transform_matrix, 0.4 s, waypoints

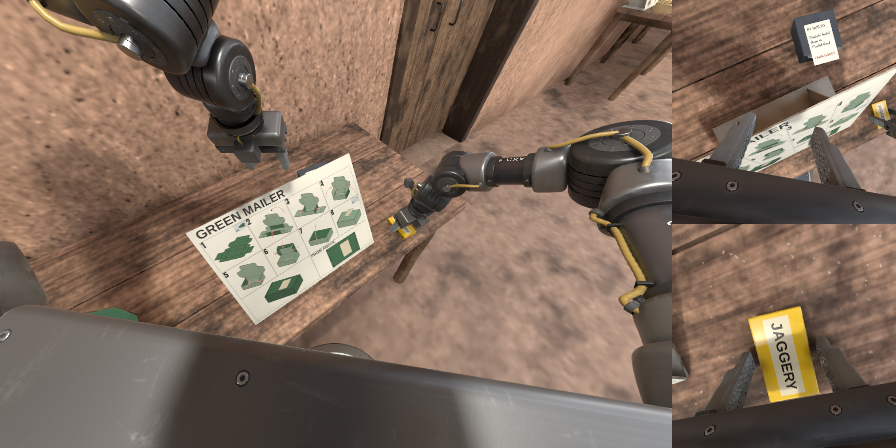R 589 -149 18, 20 16 -97, 61 -79 0, 66. L 465 199 343, 35 4 -93, 13 -99 1, 60. Base. Head 8 55. Camera 122 10 650, 57 8 -82, 14 -99 0
right matrix: 0.766 0.612 0.195 0.589 0.592 -0.791 0.155 -0.149 0.249 -0.003 -0.968 0.018; gripper: 0.066
left matrix: 0.926 0.134 0.354 0.465 0.128 -0.991 0.040 0.199 0.356 0.008 -0.934 0.343; gripper: 0.060
base: 0.000 0.000 0.000
head: 0.141 0.959

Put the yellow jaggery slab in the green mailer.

right matrix: 0.767 0.612 0.195 0.589 0.592 -0.791 0.155 -0.149 0.249 -0.003 -0.968 0.018; gripper: 0.061
left matrix: 0.925 0.134 0.354 0.466 0.128 -0.991 0.040 0.199 0.357 0.008 -0.934 0.343
head: 0.138 0.958
